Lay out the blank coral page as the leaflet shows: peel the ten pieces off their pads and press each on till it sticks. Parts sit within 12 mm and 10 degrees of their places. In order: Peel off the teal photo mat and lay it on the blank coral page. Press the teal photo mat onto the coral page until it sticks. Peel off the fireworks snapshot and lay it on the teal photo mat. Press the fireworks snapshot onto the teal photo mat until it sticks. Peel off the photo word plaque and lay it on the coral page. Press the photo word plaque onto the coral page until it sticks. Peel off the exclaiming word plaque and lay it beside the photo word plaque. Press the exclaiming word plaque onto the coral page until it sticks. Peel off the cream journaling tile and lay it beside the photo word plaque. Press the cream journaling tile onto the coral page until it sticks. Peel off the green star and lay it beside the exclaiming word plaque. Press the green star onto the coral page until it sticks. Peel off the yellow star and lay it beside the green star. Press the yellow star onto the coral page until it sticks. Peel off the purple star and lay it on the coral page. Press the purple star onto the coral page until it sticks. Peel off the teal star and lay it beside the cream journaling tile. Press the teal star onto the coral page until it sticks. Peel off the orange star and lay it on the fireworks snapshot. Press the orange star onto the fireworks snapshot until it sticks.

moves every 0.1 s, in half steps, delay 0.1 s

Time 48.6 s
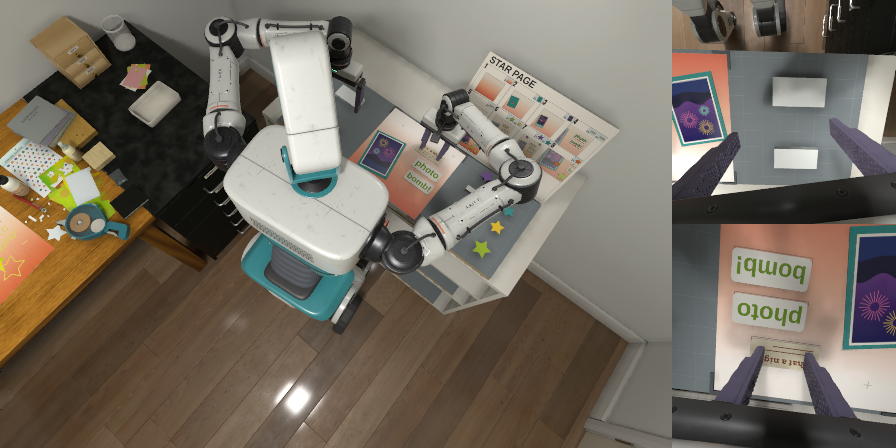C571 R580781410500600500423500564056e601691341 L501753440500600500413500550128e427694443

hold
R501508498
hold
hold
R501492498
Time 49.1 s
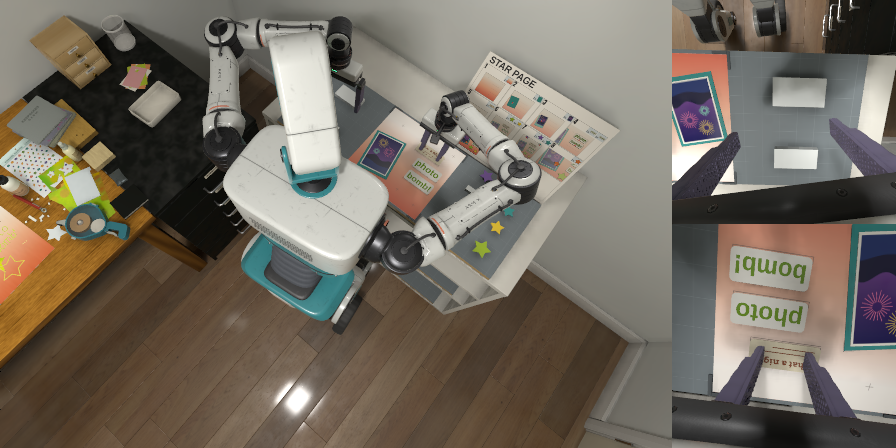C571 R580782410500600500423500564056e601691341 L501753440500600500413500550128e427694443

R501474496500502500514
R506452481500510500500
R513442460500520500500
R525460430500528500500
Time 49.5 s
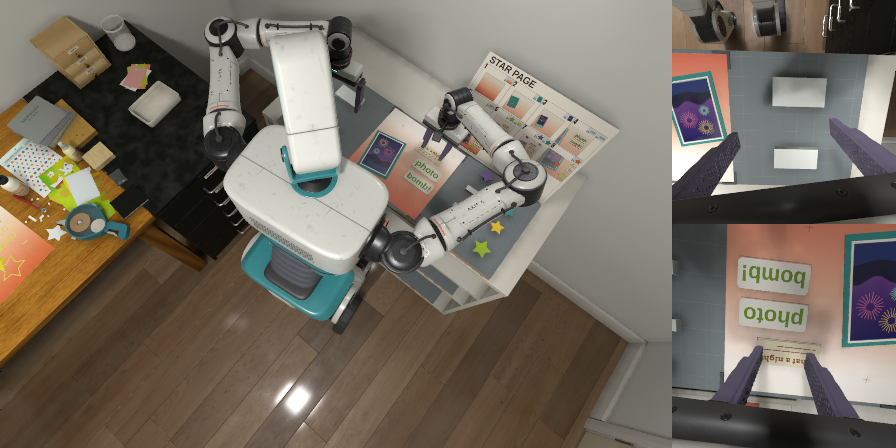C571 R581773405500600500428500570070e604687336 L501753440500600500413500550128e427694443

R534484410500530500500
R540498399499530502500e529490400
R540500399497530501500e523498398
R536500398497532501500e518508396
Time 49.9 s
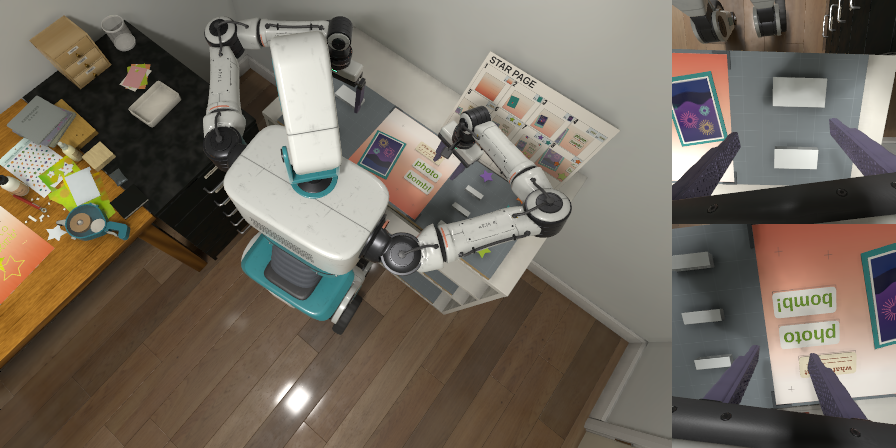C571 R588771387500600501444499583070e609685320 L501753440500600500413500550128e427694443

R537500396498532499500
R539500397498530499500
R538502399498530499500
R540502399498532499500
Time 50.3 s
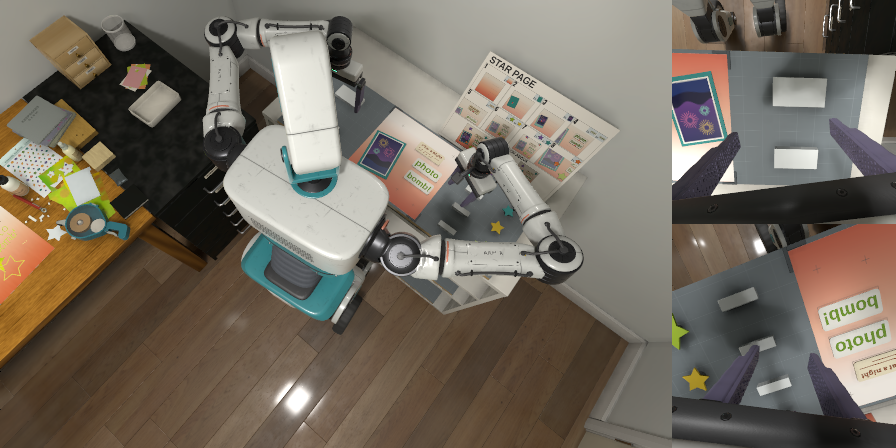C571 R597771365500600501465499593070e611688295 L501753440500600500413500550128e427694443

R540500399497532501500
R538500399497530501500
R538502399498530499500
R538502399498530499500
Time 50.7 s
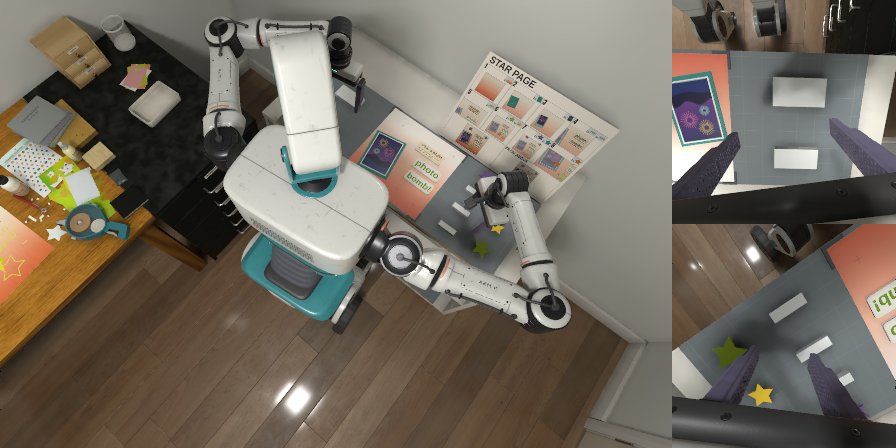C571 R605771343500600501488499599070e606698270 L501753440500600500413500550128e427694443

R538504405498528499500e444556420
R528512429498520499500
R516518457498510499500
R509514480
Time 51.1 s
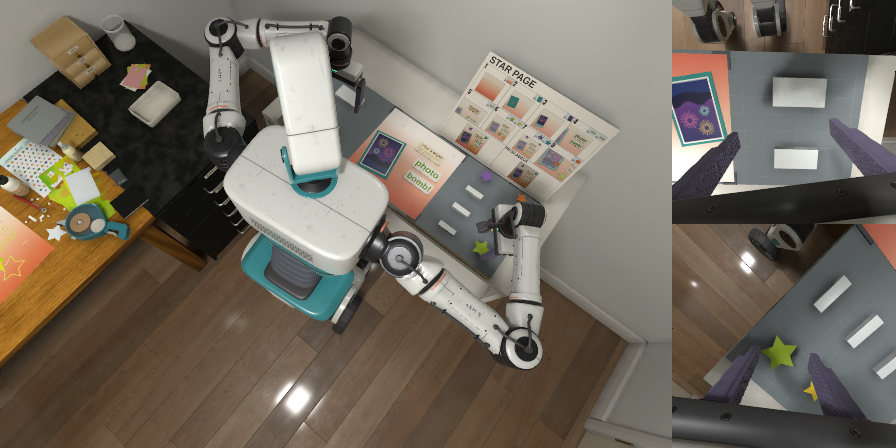C571 R612774325500600501506499600070e593710251 L501753440500600500413500550128e427694443

hold
R503500499498500499500
hold
hold
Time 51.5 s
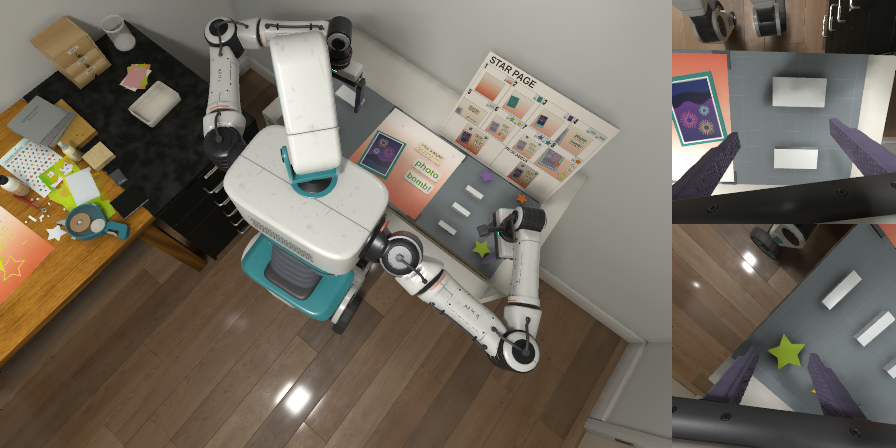C571 R612774324500600500506500600070e593710251 L501753440500600500413500550128e427694443

hold
R500514500
R500526500
R500526500
R500520500
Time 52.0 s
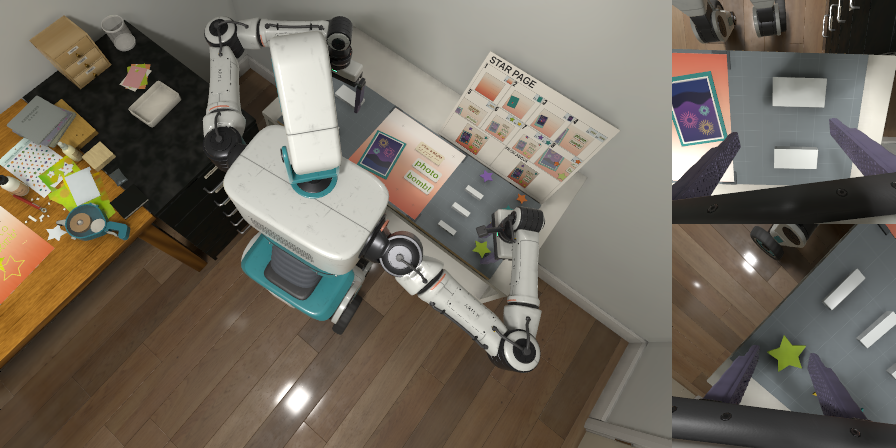C571 R612778324500600500506500600070e593710251 L501753440500600500413500550128e427694443

R500512500
hold
hold
R500500500500500500479
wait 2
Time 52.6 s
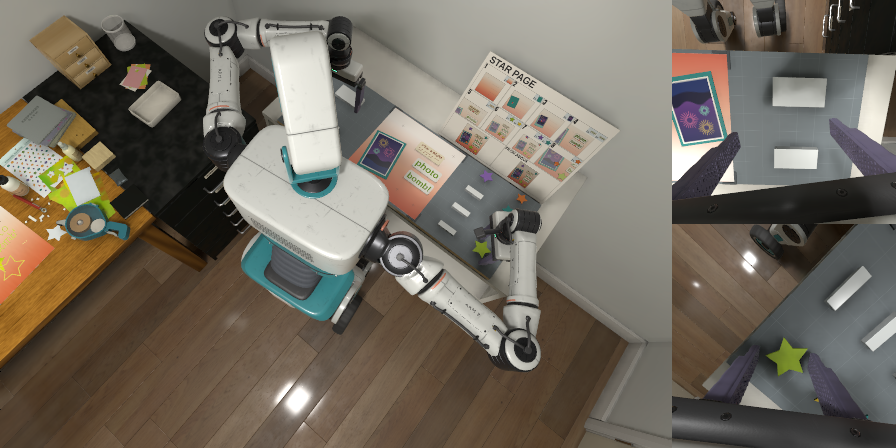C571 R612780324500600500506500600070e593710251 L501753440500600500413500550128e427694443

hold
hold
hold
R500498500500500500495
R499488502
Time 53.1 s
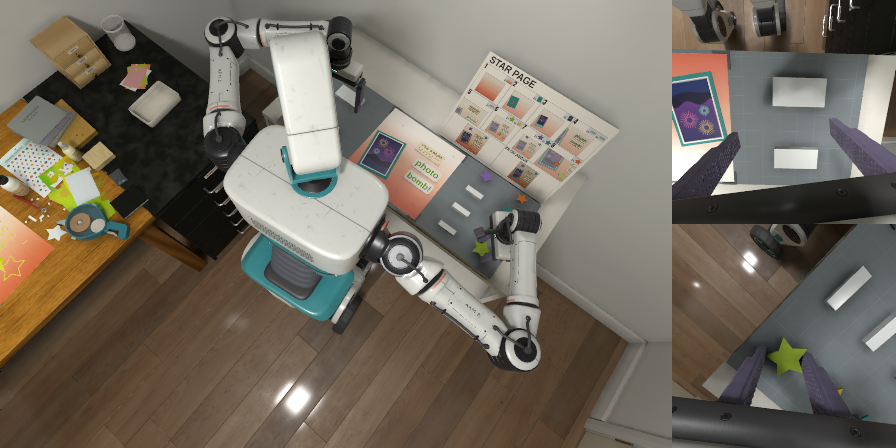C571 R612780324500600500506500600052e593709251 L501753440500600500413500550128e427694443

R496476505
R477468520500498500500
R454468537500496500500
R435480554500494500500
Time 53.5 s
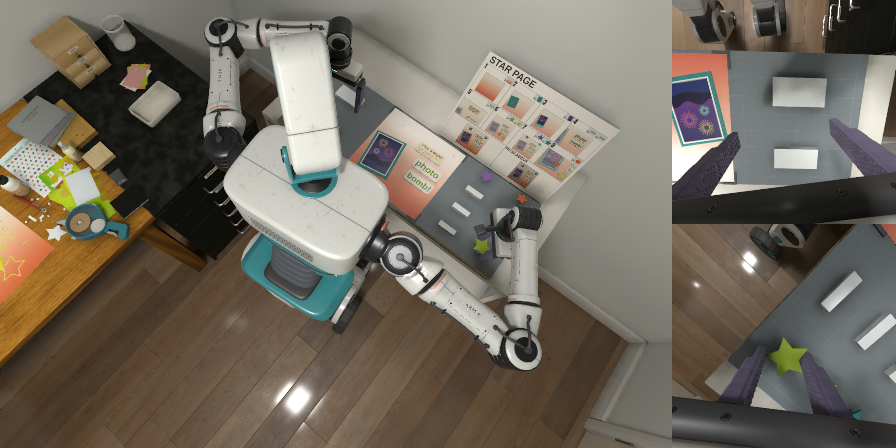C571 R609774327500600500505500600052e596708254 L501753440500600500413500550128e427694443

R423494565499492502500
R418500570499492502500
R416500569501492503500e543452586
R418498570502492501500e540444596
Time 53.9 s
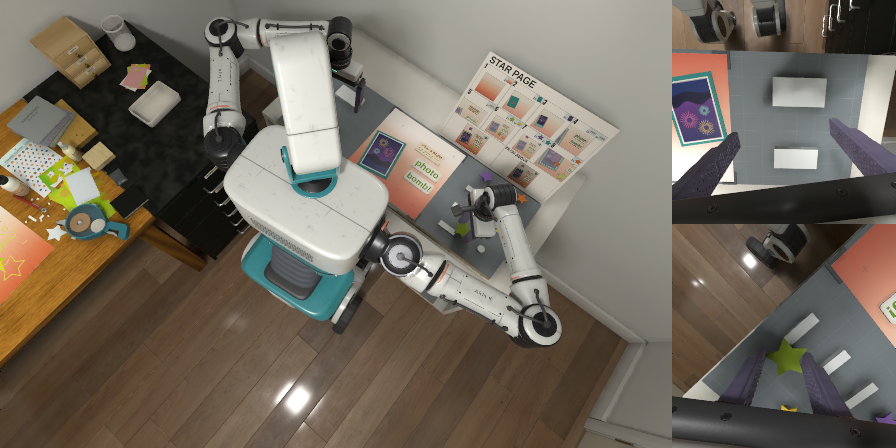C571 R592773341501600499500501600052e606698270 L501753440500600500413500550128e427694443

R418500570502492501500
R416500569501492503500
R415500571501492503500
R417500571501492503500
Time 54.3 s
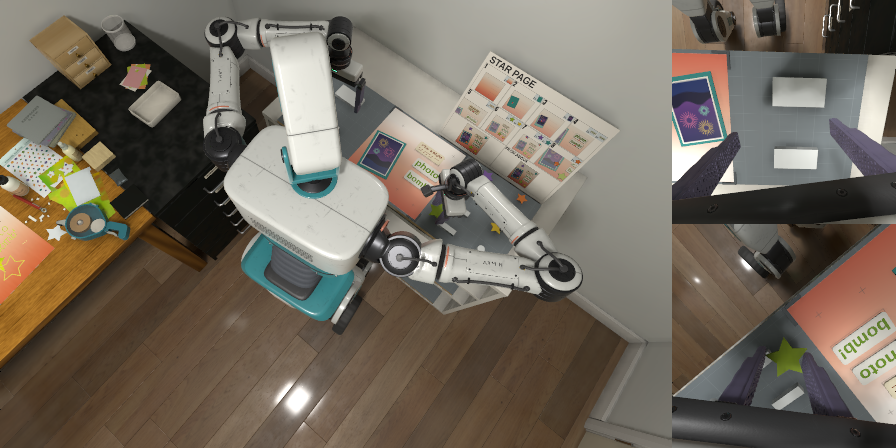C571 R574773356501600499493501600052e611687297 L501753440500600500413500550128e427694443

R417502571501492503500
R418504570504494501500e478478623
R423512567504494501500e470486614
R446532547501494503500e477504583
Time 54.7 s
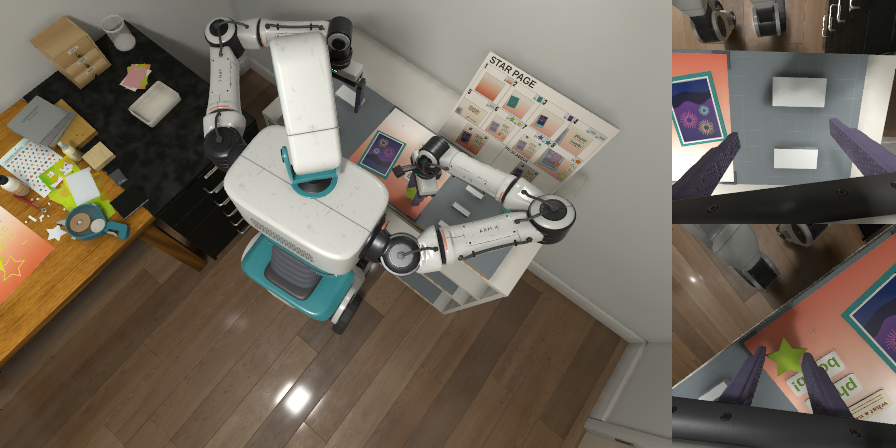C571 R558773369501600499489501599052e609682319 L501753440500600500413500550128e427694443

R473548525e488524549
R492542512
R499526504
hold
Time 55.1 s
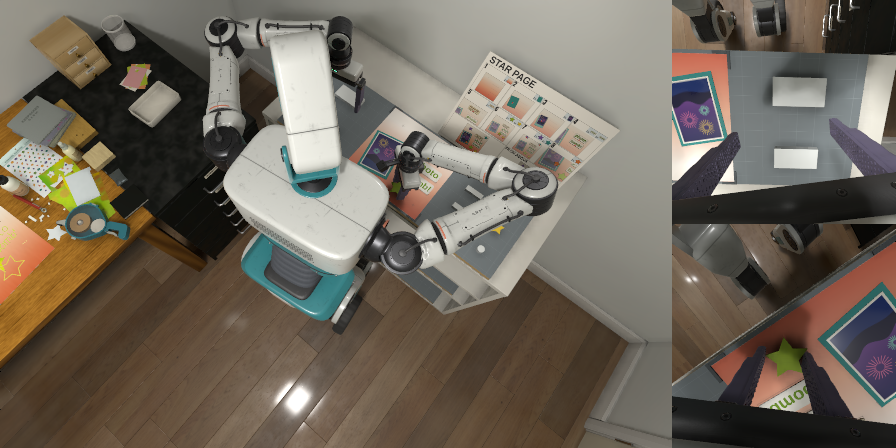C571 R550782375500600499486501599052e605686333 L501753440500600500413500550128e427694443

R500502500
R500500500
hold
R500500500500500500510
R500500500500500500508
hold
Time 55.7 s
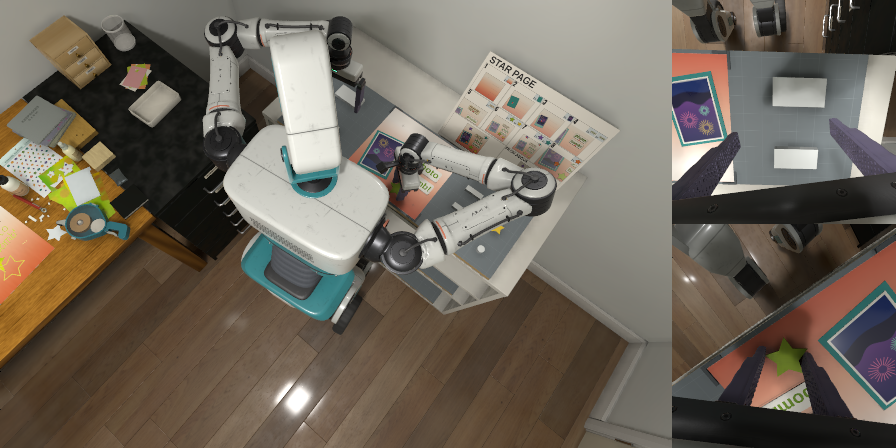C571 R550783375500600500486500599052e605686332 L501753440500600500413500550128e427694443

hold
hold
hold
R500498500
R500490500
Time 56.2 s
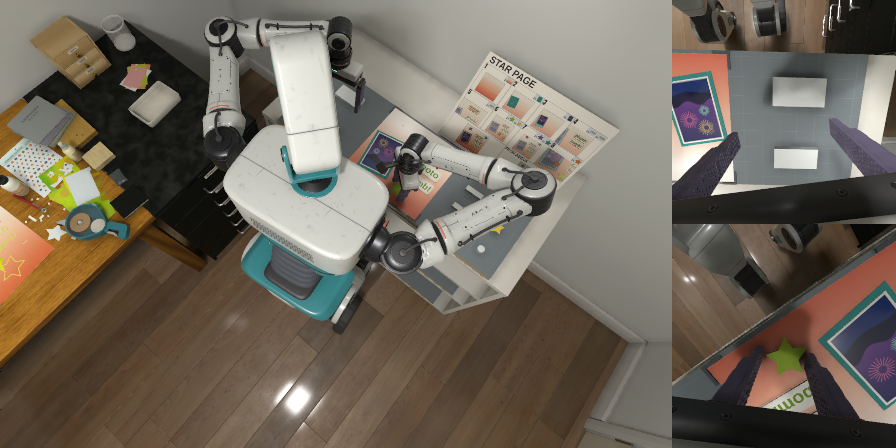C571 R550782375500600500486500599060e605686332 L501753440500600500413500550128e427694443

R500482500500500500460
R501488504500500500460
R499500508500500500475
R500506506
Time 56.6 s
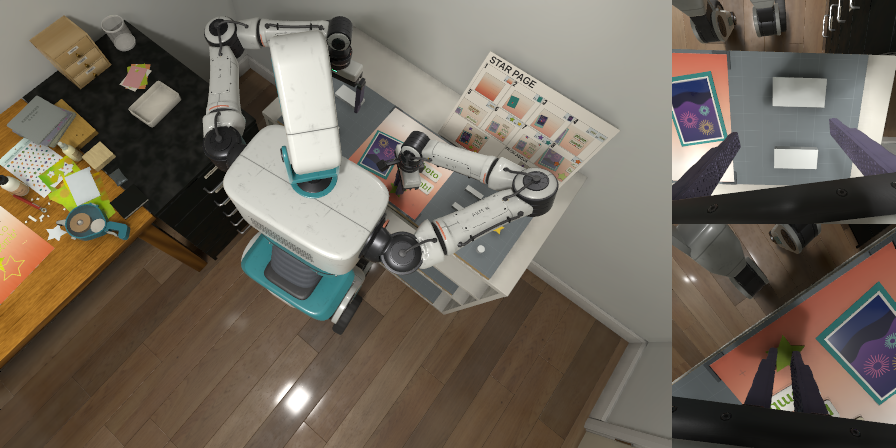C571 R550780376500600500486500599020e605685332 L501753440500600500413500550128e427694443

hold
hold
R498500499500500500487
hold
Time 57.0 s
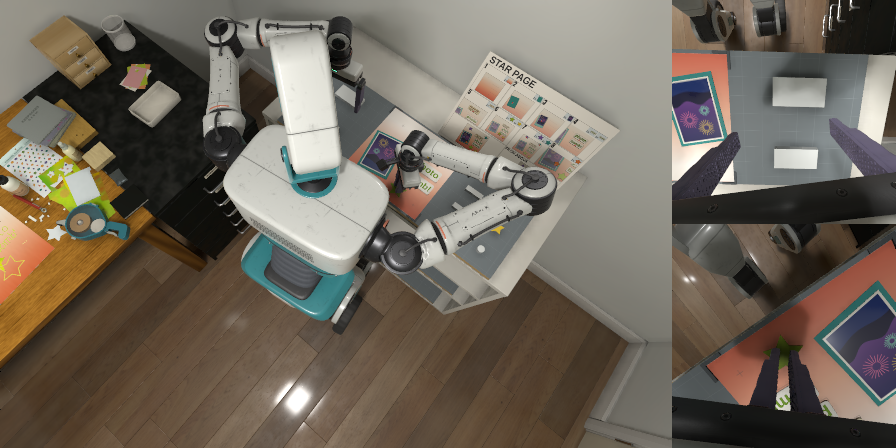C571 R550781377500600500486500599003e605685333 L501753440500600500413500550128e427694443

R500502500
R500508500
R500516500
R500512500
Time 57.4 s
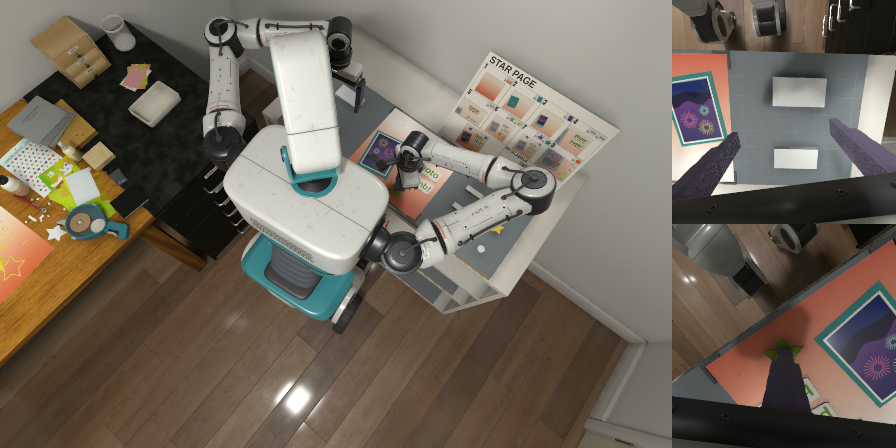C571 R550782377500600500486500599000e605686333 L501753440500600500413500550128e427694443

hold
hold
R500492500
R503474499500502500540
R517452493500512500540
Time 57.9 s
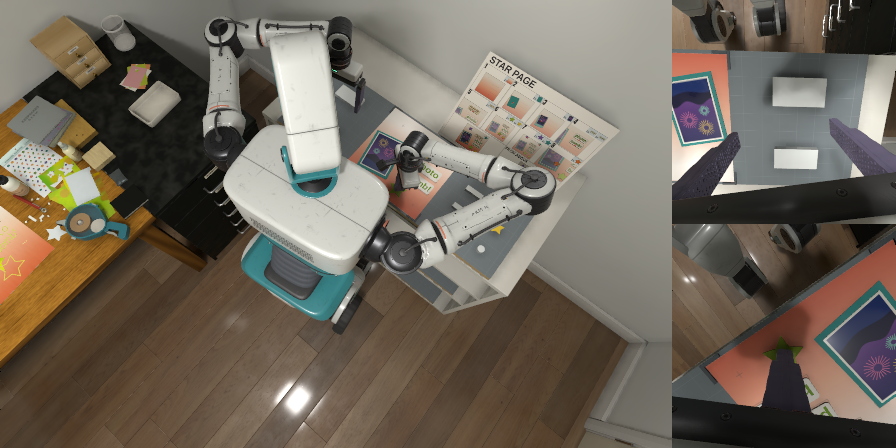C571 R550781377500600500486500599000e605686333 L501753440500600500413500550128e427694443

R535444484500526500540
R560460472500534500540e520482422
R580484463500538500540e523498405
R587496460500538500534e521514399
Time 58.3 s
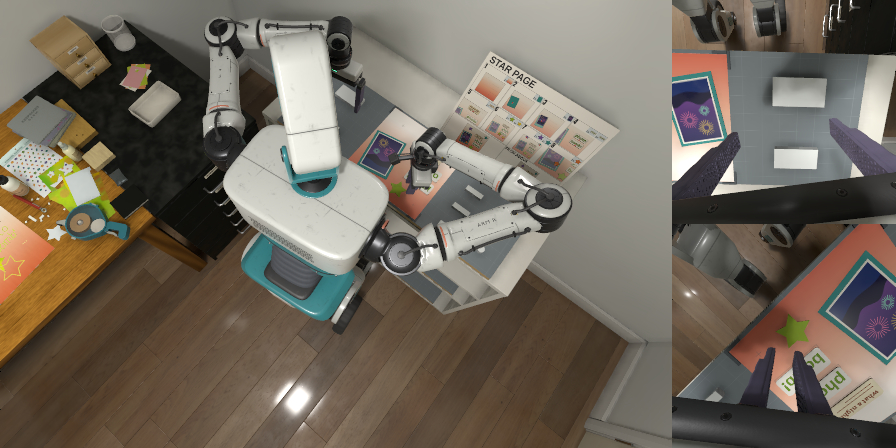C571 R563771371500600500510500599044e609682316 L501753440500600500413500550128e427694443

R589500460498538499500e515518404
R589500460499538497500e507520410
R589500460499538497500e501524414
R589500460498536499500e497526421
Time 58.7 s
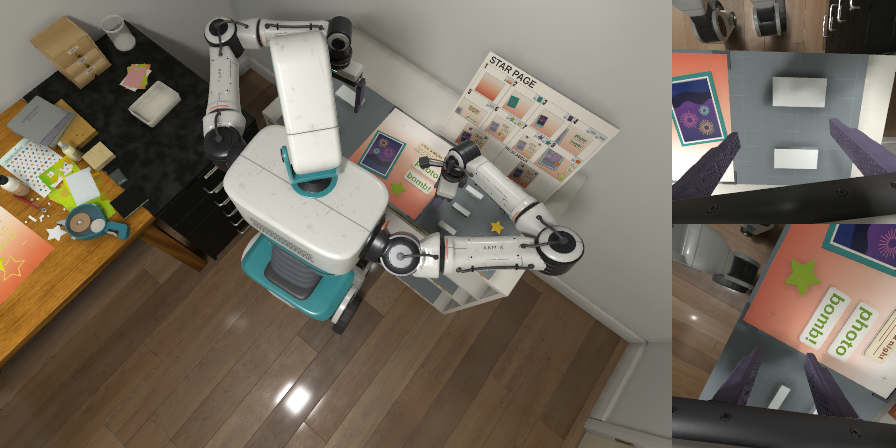C571 R582771362500600500538500592060e611687295 L501753440500600500413500550128e427694443

R587500460498536499500e493526426
R587502460501538498500e489526433
R587502460499538497500
R589500460499538497500
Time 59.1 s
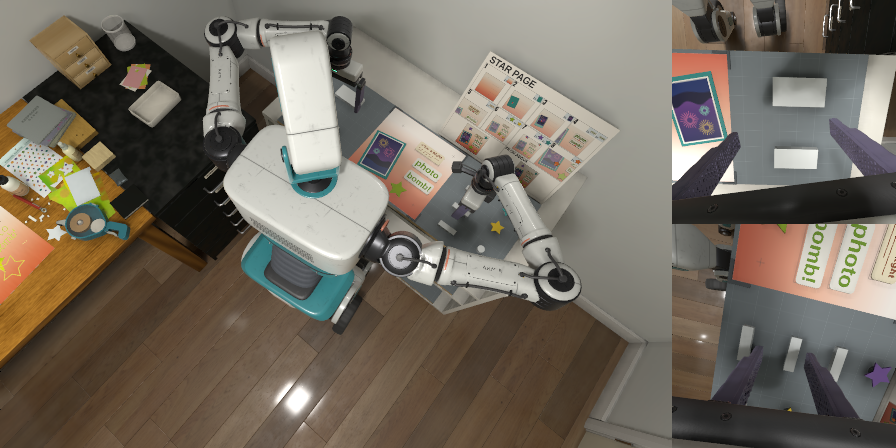C571 R599771354499600501560500580060e610692282 L501753440500600500413500550128e427694443

R589500462499538497500
R587500461500538500500
R584504463500534500500
R565512471499524497500
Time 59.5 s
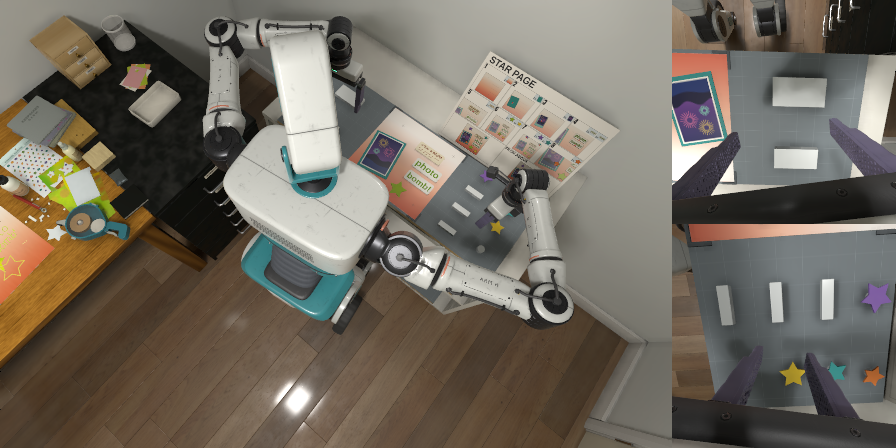C571 R618771346499600501580500560060e607696273 L501753440500600500413500550128e427694443

R540518482499514497500
R520514492
hold
hold
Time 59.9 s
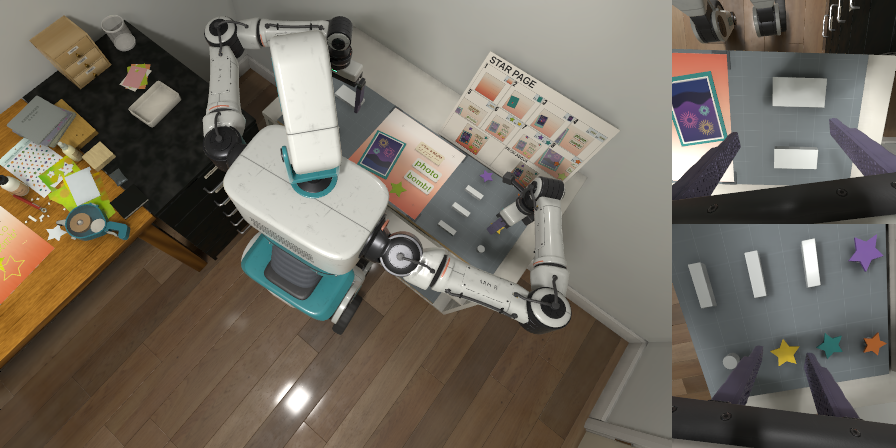C571 R626774342500600500585500552060e606698270 L501753440500600500413500550128e427694443

hold
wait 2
R499500502
hold
hold
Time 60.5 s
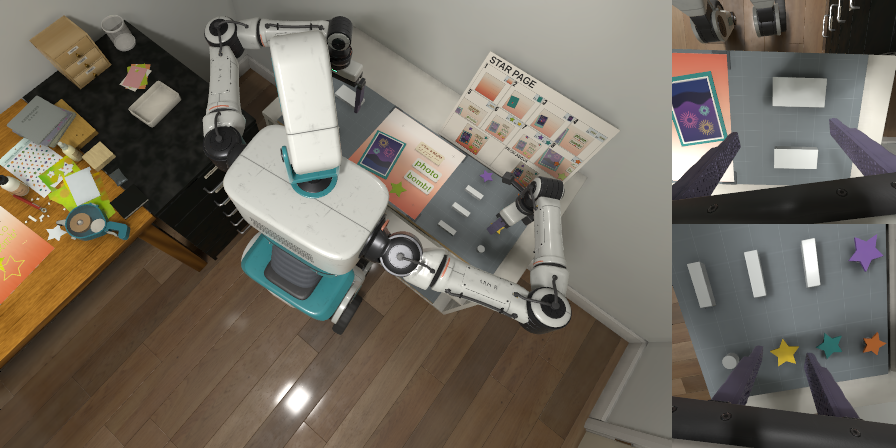C571 R626774343500600500585500552060e606698271 L501753440500600500413500550128e427694443

hold
R501512498
R501526498500502500500
R499528497
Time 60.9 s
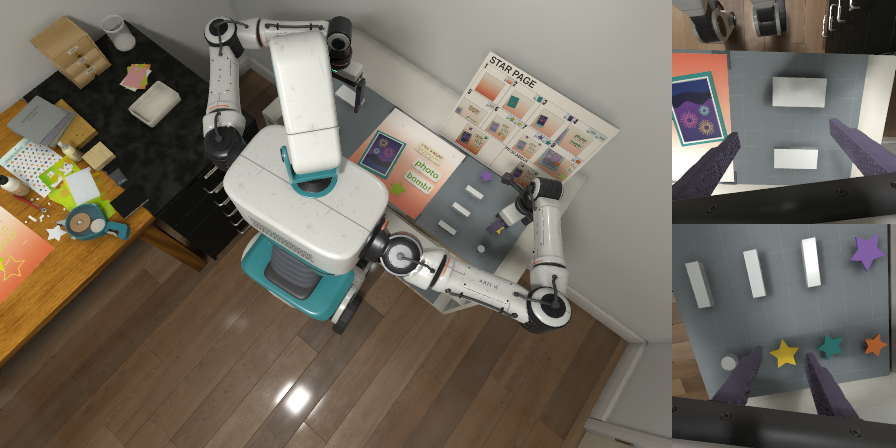C571 R626776342500600500585500552060e606698271 L501753440500600500413500550128e427694443

R500520500
R500510500
hold
hold
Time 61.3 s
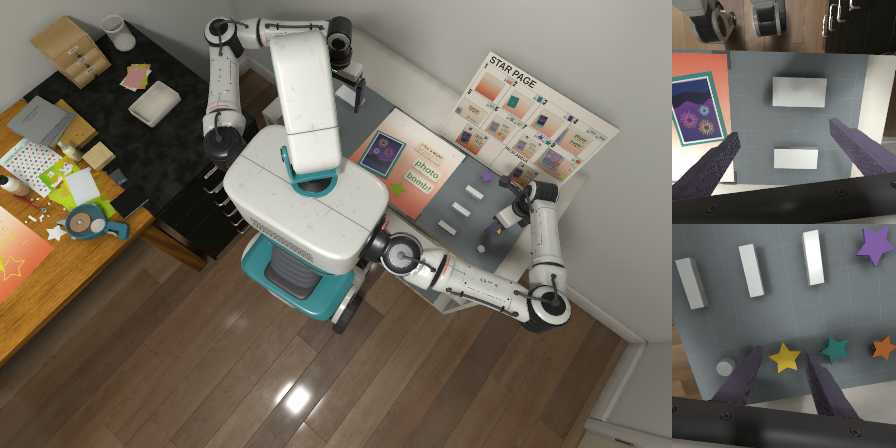C571 R626780342500600500586500552060e606698271 L501753440500600500413500550128e427694443

R501500498500500500478
hold
R500500500
hold
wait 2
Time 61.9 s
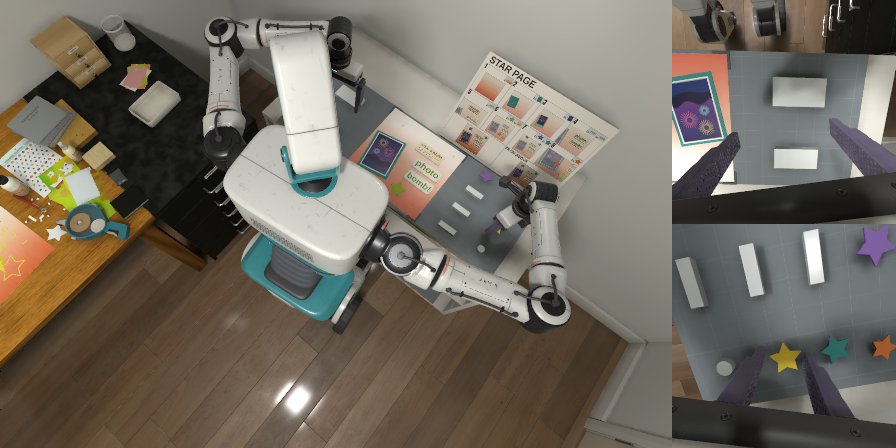C571 R626780342500600500586500552042e606698271 L501753440500600500413500550128e427694443

R500494500
R500482500
R484472505500504500496
R455466515500512500500
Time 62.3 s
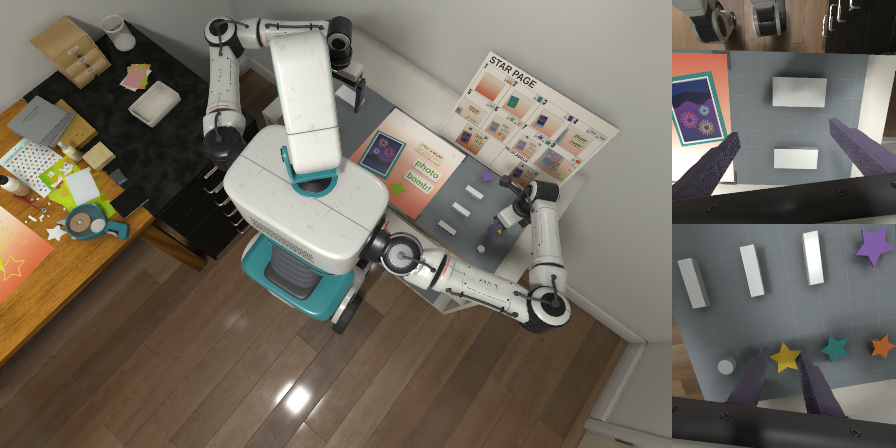C571 R626778342500600500586500552041e606698271 L501753440500600500413500550128e427694443

R427472524500518500500
R410486529499522502500
R401498530499522502500
R399502532499522502500
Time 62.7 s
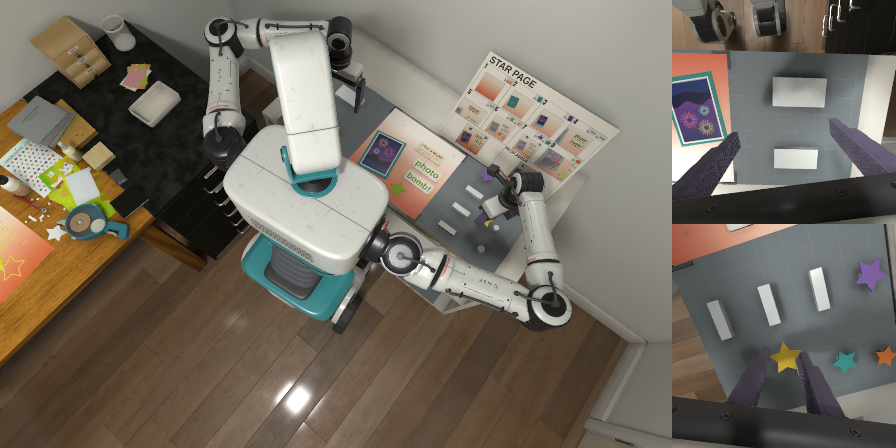C571 R612772347501600500591499541041e607697272 L501753440500600500413500550128e427694443

R399500532500524500500
R401500532501524503500e513474555
R401500532501524503500
R400498534501524503500
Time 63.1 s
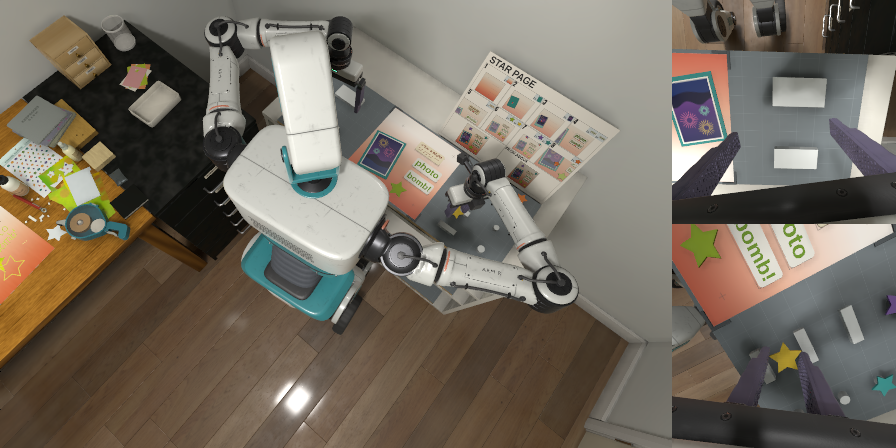C571 R587773355501600500597500522041e611691287 L501753440500600500413500550128e427694443

R399504532499522502500
R401510530500522500500
R422524527502520501500
R454542516501514503500e497506560
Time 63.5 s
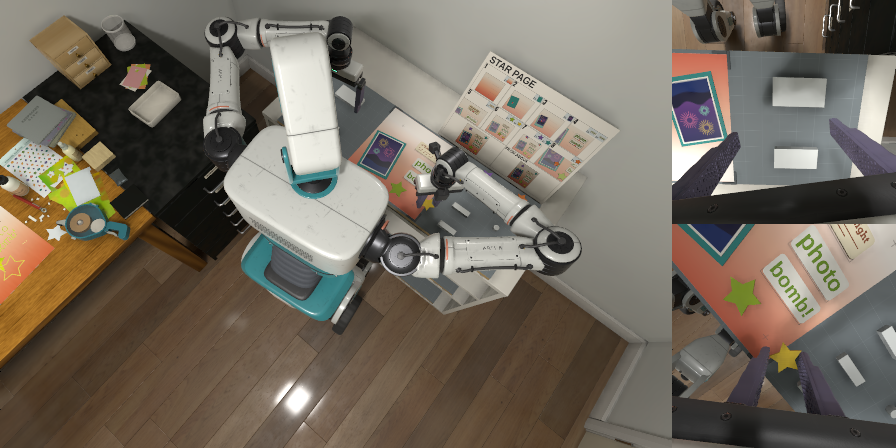C571 R568774360501600499600499508041e612688303 L501753440500600500413500550128e427694443

R481546506501508503500e501512530
R495532503
R500516500
hold
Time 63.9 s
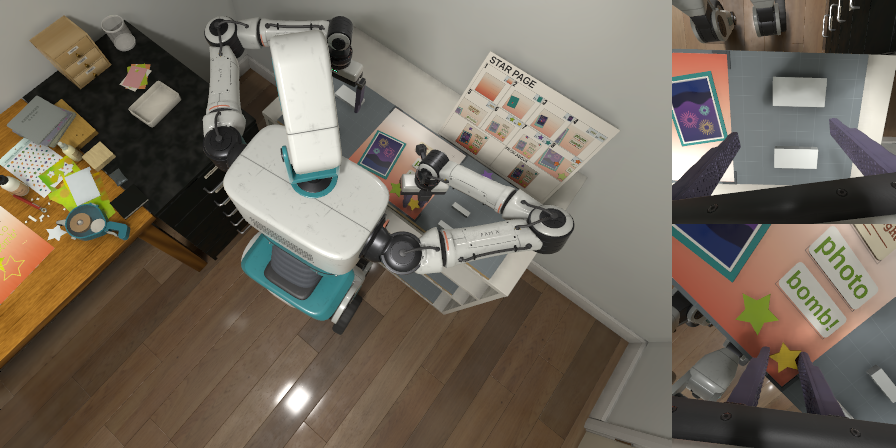C571 R562782363500600500600500501041e611689312 L501753440500600500413500550128e427694443

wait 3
R500500500500500500510
R500500500500500500508
hold
hold
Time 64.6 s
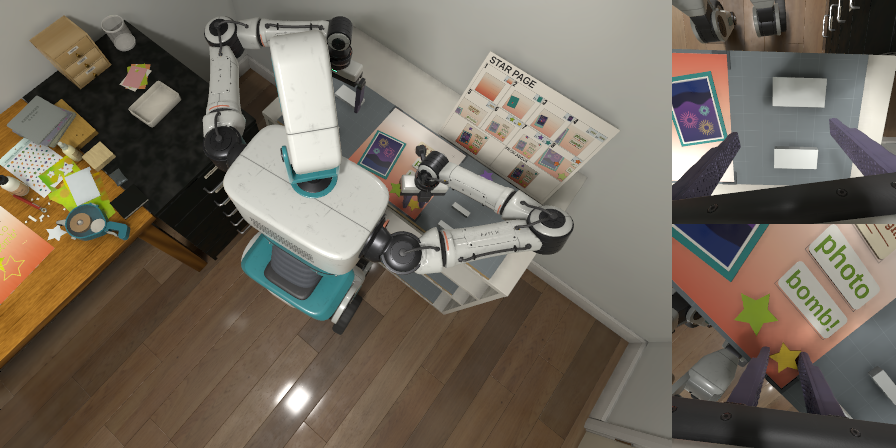C571 R562782363500600500600500501043e611690312 L501753440500600500413500550128e427694443

hold
R500490500
R502482501500500500464
R504488499
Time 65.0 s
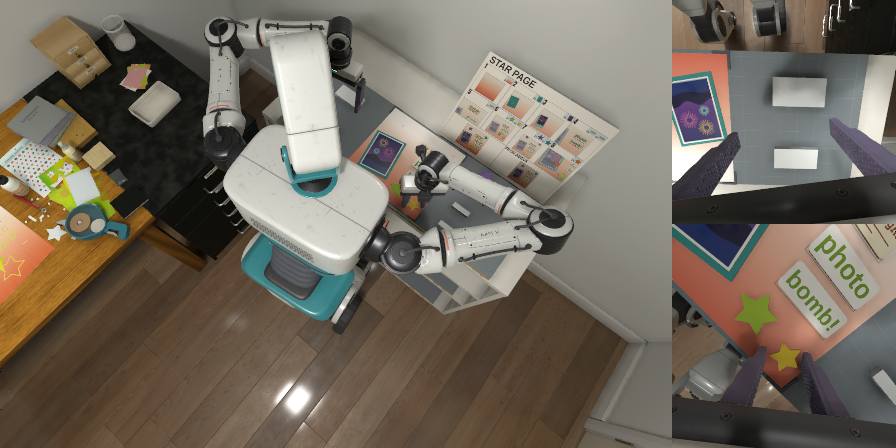C571 R562781363500600500600500501039e611689311 L501753440500600500413500550128e427694443

R504502499
hold
hold
hold
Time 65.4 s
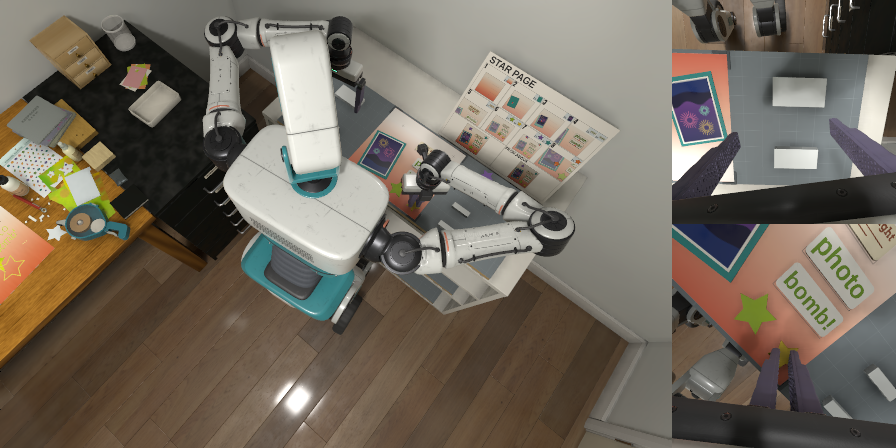C571 R562781363500600500600500501013e611689311 L501753440500600500413500550128e427694443

R500500500500500500487
hold
hold
hold
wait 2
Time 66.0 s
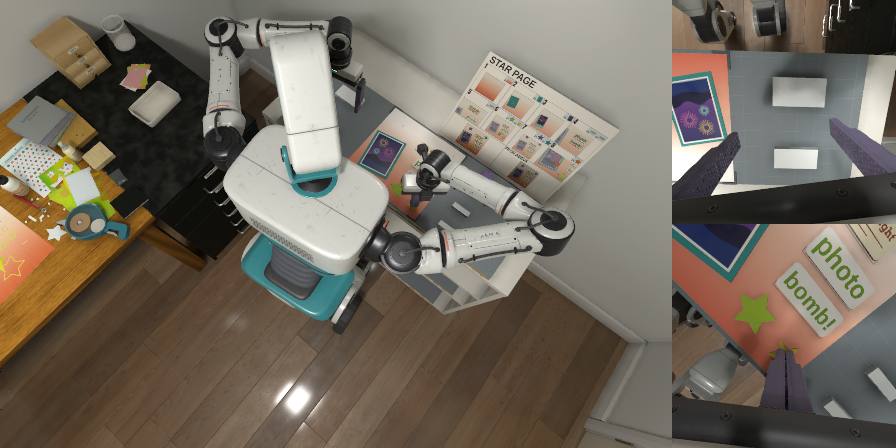C571 R562781363500600500600500501000e611689311 L501753440500600500413500550128e427694443

R500504500
R500514500
R500516500
hold
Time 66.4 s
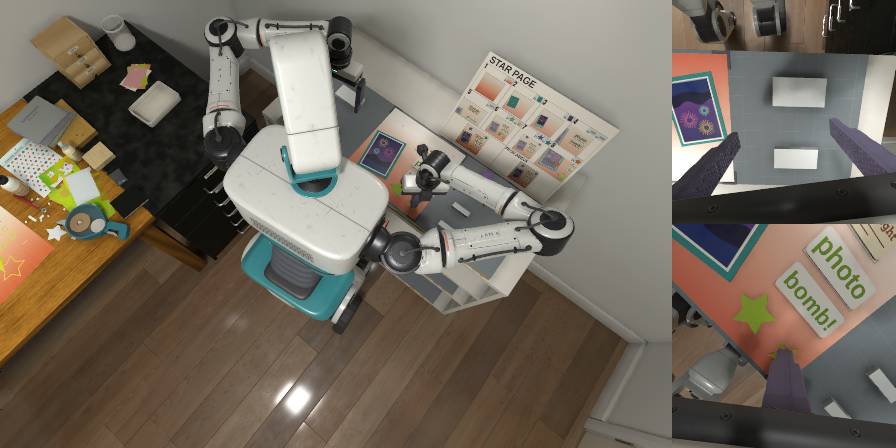C571 R562782363500600500600500501000e611690311 L501753440500600500413500550128e427694443

hold
R500492500
R504474501500500500540
R519452506500502500540
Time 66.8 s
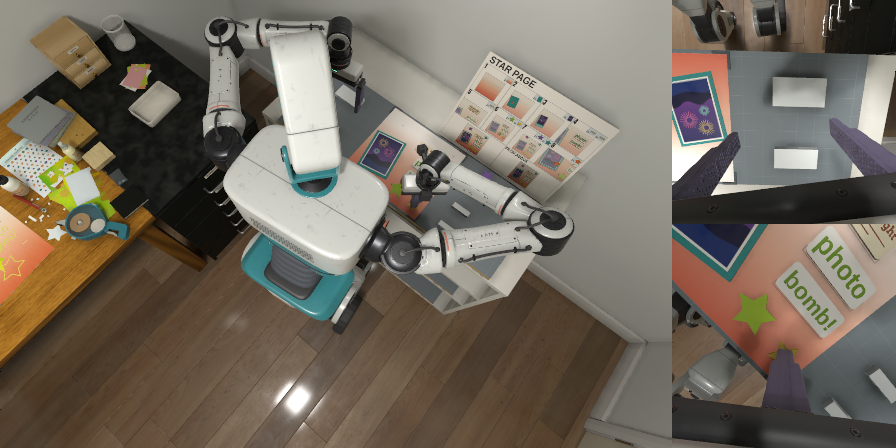C571 R563780363500600500600500501000e611689310 L501753440500600500413500550128e427694443

R537442515500504500540
R565460526500506500540
R587484535500506500527e499496477
R597498539e500500487
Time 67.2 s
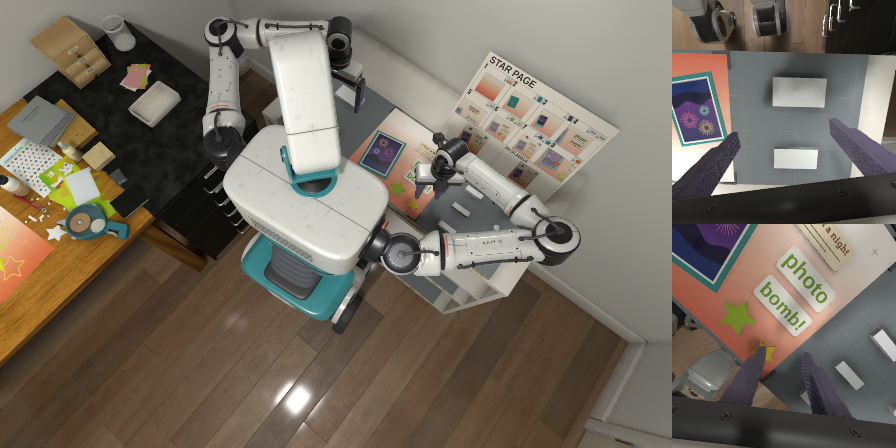C571 R576771368500600500600500497059e611687304 L501753440500600500413500550128e427694443

R599500539500504500500e501504498
R599500537500506500500e501504504
R599500537501506498500
R597500539501506498500
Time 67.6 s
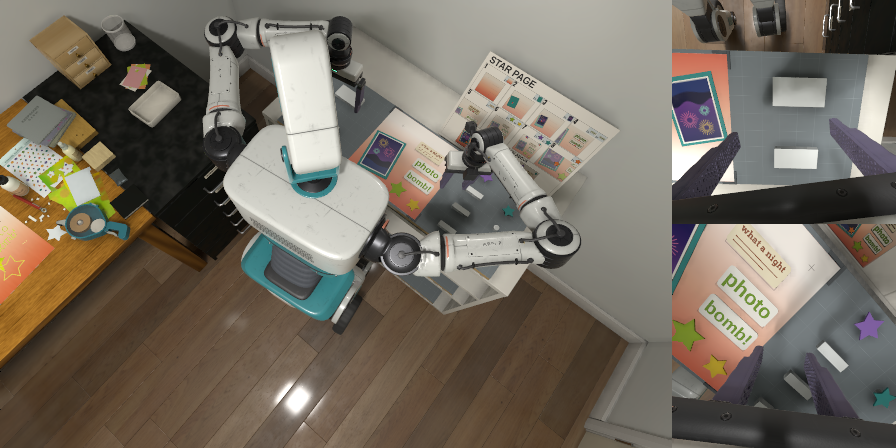C571 R598771376499600500600501493059e612688304 L501753440500600500413500550128e427694443

R597500539501506498500
R596502541501504498500
R589506536501504498500
R567512527
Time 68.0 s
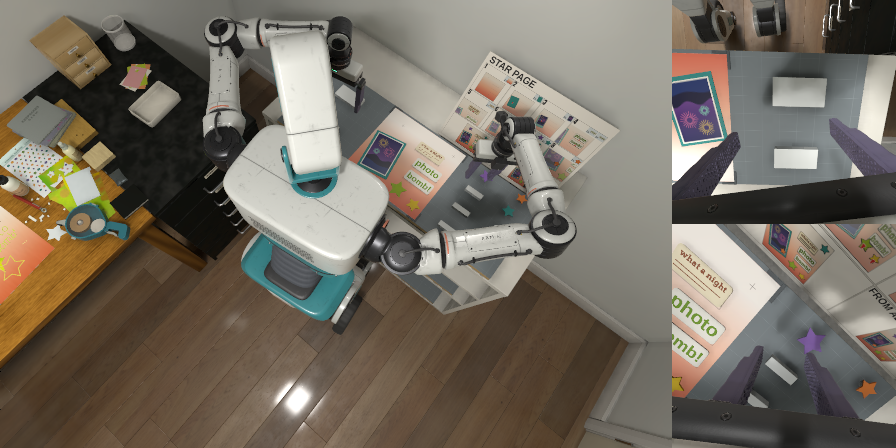C571 R618772385499600499599501489059e611689312 L501753440500600500413500550128e427694443

R540518518501502496500
R518514510
hold
hold
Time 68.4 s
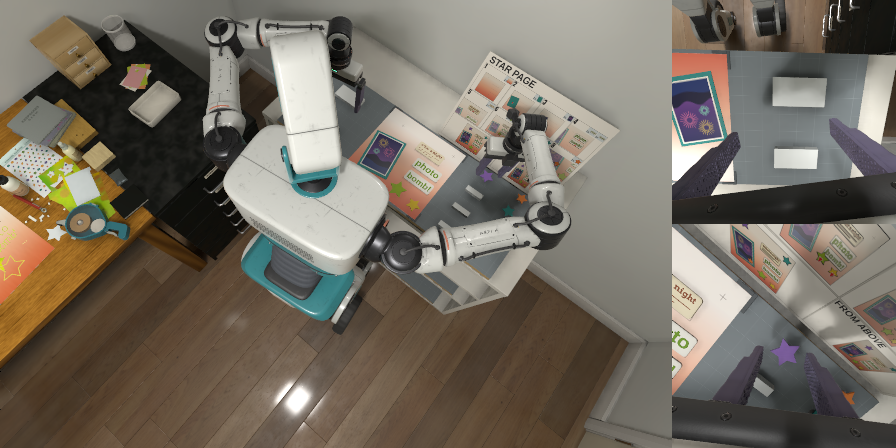C571 R624774387500600500599500489059e611691315 L501753440500600500413500550128e427694443

hold
R501514498
R501526498
R501528498
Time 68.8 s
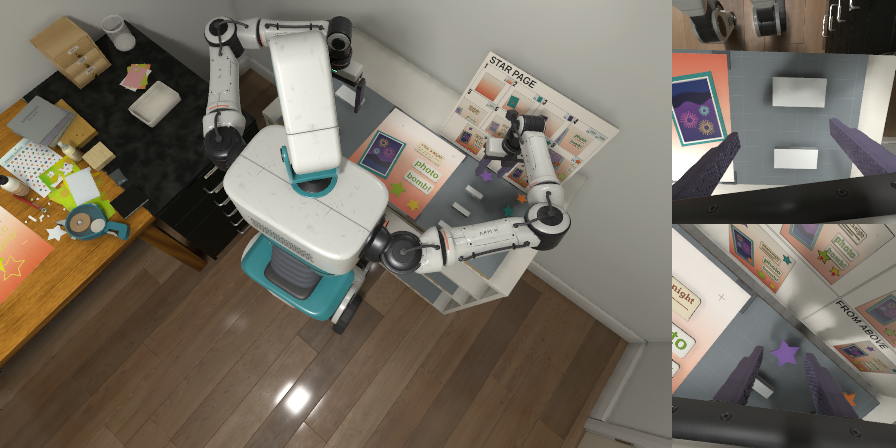C571 R624777387500600500599500489059e611692315 L501753440500600500413500550128e427694443

R499520502
R500512500
R500504500
hold
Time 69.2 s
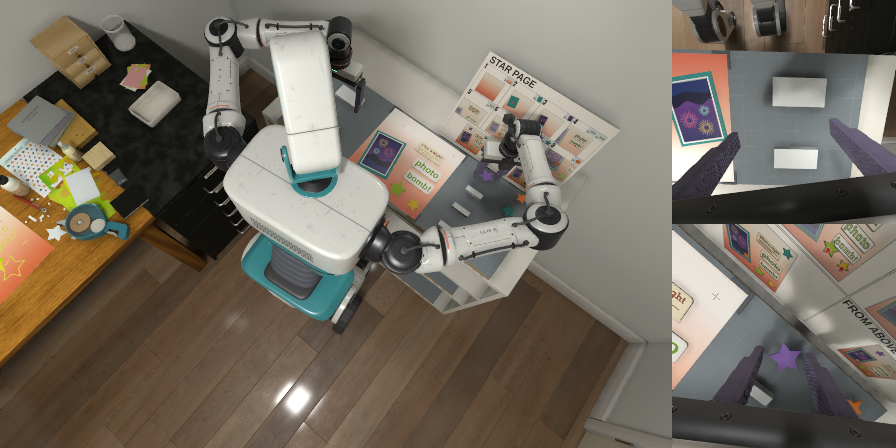C571 R624780387500600500599500489059e611693315 L501753440500600500413500550128e427694443

R500498500500500500479
hold
R500500500
hold
hold
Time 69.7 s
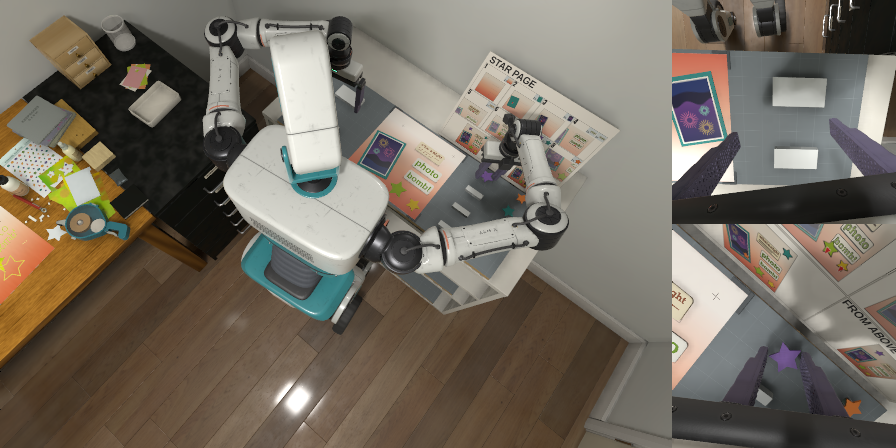C571 R623780387500600500599500489042e611693315 L501753440500600500413500550128e427694443

hold
R500498500
R500490500500500500495e498486499
R495476503500502500500e498484499
R474468521500506500500e496484513
